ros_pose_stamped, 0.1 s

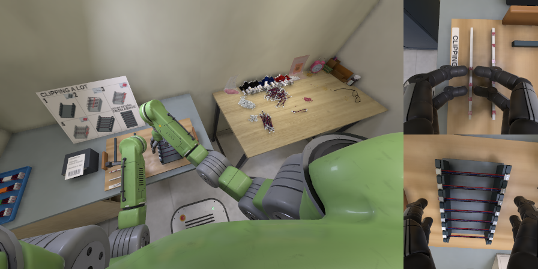R 477 73 76, 0 0 -100, -17 99 0, 126, tips 18 -79 144, 18 79 144, -18 78 144, -18 -78 144. L 382 295 31, -4 48 -88, 100 7 0, 8, tips 18 12 131, 18 -12 131, -18 -12 130, -18 13 131. Base. Camera 99 -16 713, 51 -14 -85, -25 -97 0
right_pose: {position: {x: 0.4768, y: 0.0735, z: 0.0759}, orientation: {x: 0.084, y: -0.996, z: 0.000, w: 0.000}}
right_gripper: {position: 0.1261}
right_thumb: {thumb_x: 0.0183, thumb_y: -0.0786, thumb_z: 0.1440}
right_index: {index_x: 0.0184, index_y: 0.0785, index_z: 0.1438}
right_middle: {middle_x: -0.0184, middle_y: 0.0782, middle_z: 0.1442}
right_ring: {ring_x: -0.0184, ring_y: -0.0782, ring_z: 0.1440}
left_pose: {position: {x: 0.3820, y: 0.2950, z: 0.0305}, orientation: {x: -0.662, y: -0.708, z: -0.166, w: 0.182}}
left_gripper: {position: 0.0084}
left_thumb: {thumb_x: 0.0184, thumb_y: 0.0121, thumb_z: 0.1306}
left_index: {index_x: 0.0184, index_y: -0.0123, index_z: 0.1306}
left_middle: {middle_x: -0.0184, middle_y: -0.0123, middle_z: 0.1304}
left_ring: {ring_x: -0.0184, ring_y: 0.0126, ring_z: 0.1309}
base: {forward: 0.0000, left: 0.0000, turn_left: 0.000}

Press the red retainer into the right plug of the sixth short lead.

right_pose: {position: {x: 0.4775, y: 0.0732, z: 0.0722}, orientation: {x: 0.085, y: -0.996, z: 0.000, w: 0.000}}
right_thumb: {thumb_x: 0.0183, thumb_y: -0.0782, thumb_z: 0.1448}
right_index: {index_x: 0.0184, index_y: 0.0778, index_z: 0.1445}
right_middle: {middle_x: -0.0184, middle_y: 0.0783, middle_z: 0.1441}
right_ring: {ring_x: -0.0184, ring_y: -0.0785, ring_z: 0.1439}
left_pose: {position: {x: 0.3815, y: 0.2949, z: 0.0288}, orientation: {x: -0.659, y: -0.711, z: -0.165, w: 0.182}}
left_gripper: {position: 0.0081}
left_thumb: {thumb_x: 0.0184, thumb_y: 0.0118, thumb_z: 0.1309}
left_index: {index_x: 0.0184, index_y: -0.0124, index_z: 0.1305}
left_middle: {middle_x: -0.0184, middle_y: -0.0124, middle_z: 0.1304}
left_ring: {ring_x: -0.0184, ring_y: 0.0127, ring_z: 0.1308}
